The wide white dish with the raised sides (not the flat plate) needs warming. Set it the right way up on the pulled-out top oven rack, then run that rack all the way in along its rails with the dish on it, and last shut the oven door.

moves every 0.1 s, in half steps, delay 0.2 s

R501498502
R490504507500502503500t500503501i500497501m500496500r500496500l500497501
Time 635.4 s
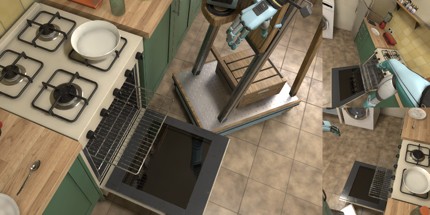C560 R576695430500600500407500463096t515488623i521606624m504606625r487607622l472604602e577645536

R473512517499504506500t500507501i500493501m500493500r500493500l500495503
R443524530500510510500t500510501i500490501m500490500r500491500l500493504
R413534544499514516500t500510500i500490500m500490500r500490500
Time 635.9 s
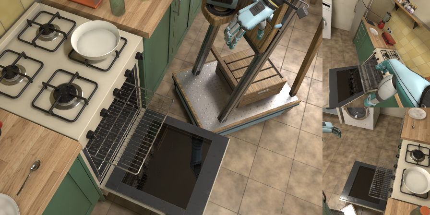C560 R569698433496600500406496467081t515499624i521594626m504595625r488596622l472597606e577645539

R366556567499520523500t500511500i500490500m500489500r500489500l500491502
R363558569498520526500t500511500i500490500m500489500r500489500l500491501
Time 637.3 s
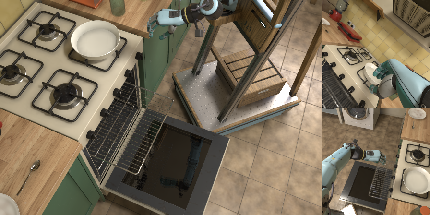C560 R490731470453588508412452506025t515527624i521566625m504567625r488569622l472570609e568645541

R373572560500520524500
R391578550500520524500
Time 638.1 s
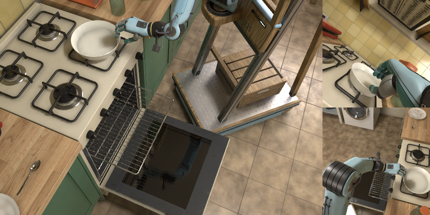C560 R462750482438577516425436520027t515526624i521568625m504568625r488569622l472570609e548655522

hold
hold
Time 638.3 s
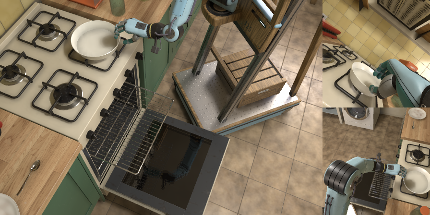C560 R461750483438577517426436520027t515526624i521568625m504568625r488569622l472570609e548655522

hold
hold
R503496500
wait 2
R503496500
hold
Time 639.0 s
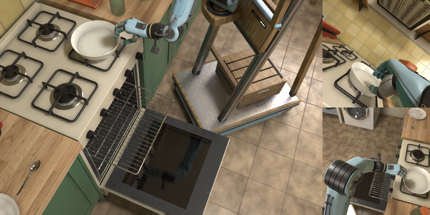C560 R461750482438577517426436520027t515526624i521568625m504568625r488569622l472570609e548655522

hold
R501500502
R497514502
R489530505
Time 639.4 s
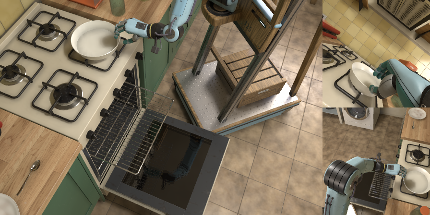C560 R461750482438577517426436520027t515526624i521568625m504568625r488569622l472570609e548655522

R483544507
R480550507
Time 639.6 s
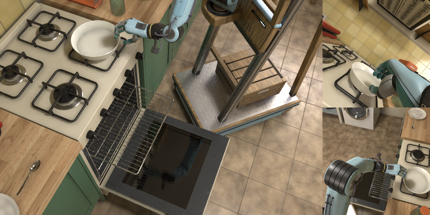C560 R461752483438577517426436520027t515526624i521568625m504568625r488569622l472570609e547656521

R479554505
R479554505
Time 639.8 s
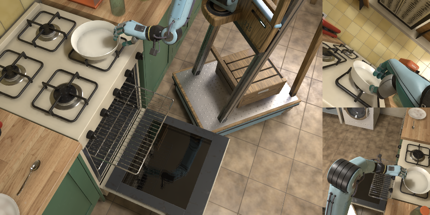C560 R459756483438577517426436520027t515526624i521568625m504568625r488569622l472570609e544658519

R480550507
R483542507
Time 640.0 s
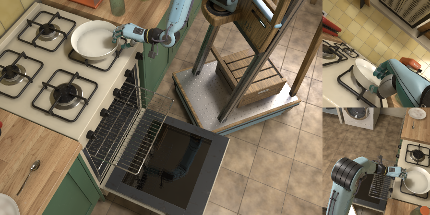C560 R457761483438577517426436520027t515526624i521568625m504568625r488569622l472570609e542660516

R489526505
hold
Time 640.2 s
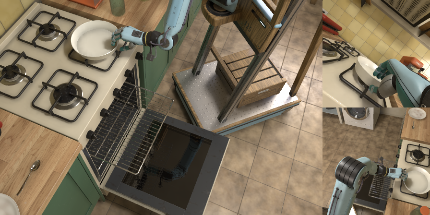C560 R455765484438577517426436520027t515526624i521568625m504568625r488569622l472570609e539662514

hold
R501500502502500499500
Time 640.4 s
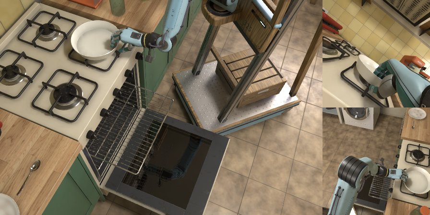C560 R455766484438577517426436520027t515526624i521568625m504568625r488569622l472570609e538663513

hold
hold
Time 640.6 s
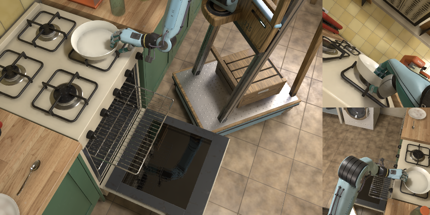C560 R455766484438577517426436520027t515526624i521568625m504568625r488569622l472570609e538663513

hold
Rt500503500i500497500m500497500r500496500l500497500
